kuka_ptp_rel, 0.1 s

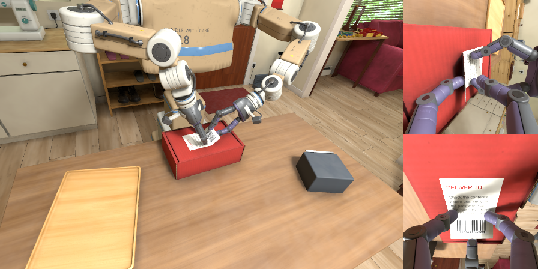R joints 92 24 -93 86 -66 9 -24, 441 -99 913, 3 38 -92, -100 3 -1, 39, tips 0 -27 146, 0 28 146. L joints 87 19 -110 83 -14 20 -106, 438 -51 927, 1 -84 -54, 1 -54 84, 17, tips 0 17 146, 0 -17 147. Torso joints 493. Base. Camera 908 -340 1353, -68 36 -64, 39 92 9

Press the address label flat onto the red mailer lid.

R: GRIP(42.8)
L: PTP_REL {A1 0.02, A2 0.22, A3 -0.03, A4 0.11, A5 0.01, A6 0.09, A7 -0.08}
L: GRIP(20.9)
